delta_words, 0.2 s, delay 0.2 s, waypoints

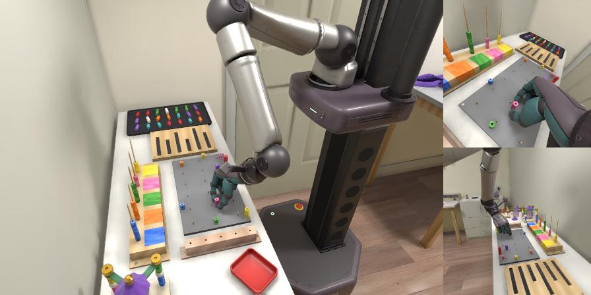R -19 590 558, -30 94 -16, -48 0 88, 11, tips 15 28 124, 15 65 125, 7 44 74, -10 40 66, -21 39 59. Base. Camera 611, -1 59 81, 100 1 0

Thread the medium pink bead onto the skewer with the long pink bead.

R right 0 cw 1 close 11t500508500i500492500m500500499r500500499l500500500 B500500500
